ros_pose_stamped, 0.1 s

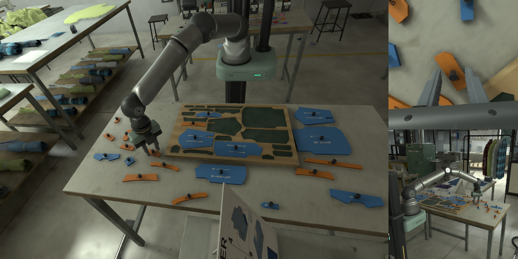R 660 -307 24, 0 0 -100, -75 66 0, 33. Base. Camera 1103 19 616, -68 -21 -71, -18 98 -12
pose: {position: {x: 0.6598, y: -0.3071, z: 0.0237}, orientation: {x: -0.413, y: 0.911, z: 0.001, w: 0.002}}
gripper: {position: 0.0330}
base: {forward: 0.0000, left: 0.0000, turn_left: 0.000}

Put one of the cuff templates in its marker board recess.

pose: {position: {x: 0.6598, y: -0.3070, z: 0.0220}, orientation: {x: -0.413, y: 0.911, z: 0.001, w: 0.002}}
base: {forward: 0.0000, left: 0.0001, turn_left: 0.000}
